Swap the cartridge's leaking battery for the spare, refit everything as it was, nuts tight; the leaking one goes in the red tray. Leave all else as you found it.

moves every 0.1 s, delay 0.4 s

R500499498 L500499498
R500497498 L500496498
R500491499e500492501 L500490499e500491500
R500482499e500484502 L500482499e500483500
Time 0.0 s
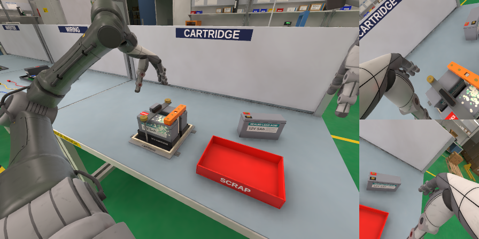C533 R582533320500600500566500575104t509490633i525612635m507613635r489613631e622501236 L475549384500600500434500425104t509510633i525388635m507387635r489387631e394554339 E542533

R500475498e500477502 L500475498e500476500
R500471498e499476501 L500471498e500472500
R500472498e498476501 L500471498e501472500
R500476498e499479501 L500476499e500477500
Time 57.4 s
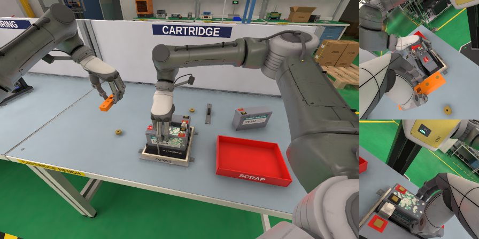C539 R489596349500600500481500402052t513517634i526585635m506585635r490544572e572529350 L437573369500600500402500519020t515468634i525431635m507432636r489432631e397543295 E476539

Rt508559474i497473492m499474489 Lt502475491
Rt509562468i497469489m499471487r500500497 Lt502475491
Rt509562468i497467489m499468487r500500497 Lt502475491
Rt509562467m499468486r500500497 Lt502475491
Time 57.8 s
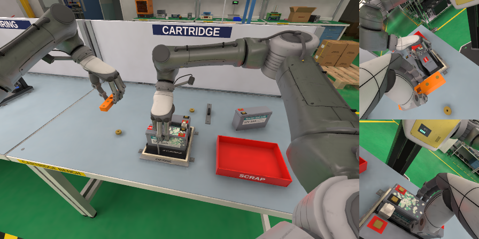C539 R489596348500600500481500402047t513517634i525580635m507580635r490544571e572529351 L437573369500600500402500519020t515468634i525431635m507432636r489432631e397543295 E476539

Rt509562467r500500497 Lt502475491
Rt509561469i497468489m498469487r500500497 Lt502475491
Rt508558472i497470490m498471488r500501497 Lt502475491
Rt507555475i496472491m497472489r500501497 Lt502475491
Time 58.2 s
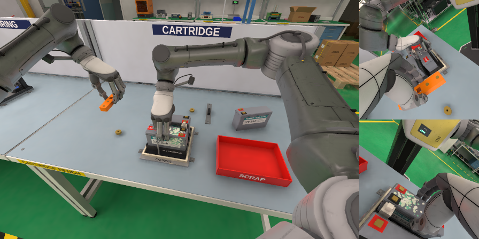C539 R489596348500600500481500402044t514520634i525580635m507580635r490544567e572529350 L437573369500600500402500519020t515468634i525431635m507432636r489432631e397543295 E476539

R500498499t506550480i496475493m497475491 Lt502475491
R500495499t505546483i497477494m498477492r499501498 Lt502475491
R500490499t505544484i498478494m499478492 Lt502475491
R500483499t505542485r500502499 Lt502475491
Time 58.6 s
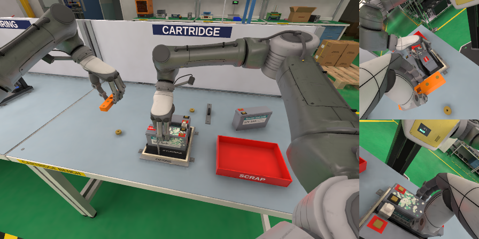C539 R489596348500600500480500402044t514520634i527580635m509580635r490544563e572529350 L437573369500600500402500519020t515468634i525431635m507432636r489432631e397543295 E476539

R499476498t505541487i498479495m499479493 Lt502475491
R499465497t505546483i497477494m499477492 Lt502475491
R499458497t506549481i497475493m499475491e497481496 Lt502475491
R499446497t506548481e496478495 Lt502475491
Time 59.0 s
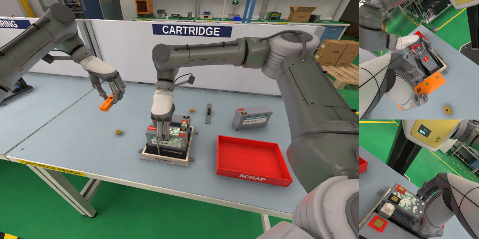C539 R490595348500600499481500402045t514520634i526581635m507581635r489546560e572529350 L437573369500600500402500519020t515468634i525431635m507432636r489432631e397543294 E476539

R499445497t506548481e495479495 Lt502475491
R499449497t506548481e494482495 Lt502475491
R499456498t506548481m498476490e494485496 Lt502475491
R499464498t506548481e494488497 Lt502475491
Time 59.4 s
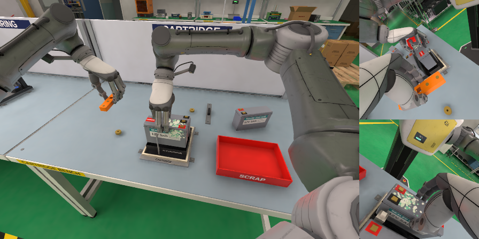C539 R489583348500600500481500402044t514520634i526580636m507581636r489547560e573524348 L437573369500600500402500519020t515468634i525431635m507432636r489432631e397543294 E476539

R500473498t506547481e494491498 Lt502475491
R500484498t506548481e495495499 Lt502475491
Rt506548481e496498500 Lt502475491
Rt506549480m500475490 Lt502475491
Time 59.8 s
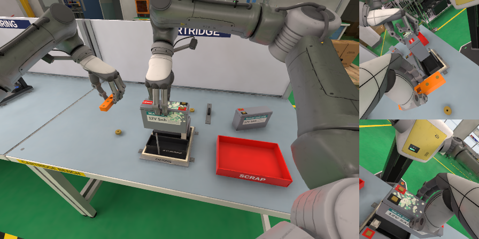C539 R489565348500600500481500402044t514520634i526580636m507581636r489547560e572516346 L437573369500600500402500519020t515468634i525431635m507432636r489432631e397543294 E476539

Rt506549480 Lt502475491
Rt506549481 Lt502475491
Rt506548481 Lt502475491
R500493498t506548481m498476491 Lt502475491
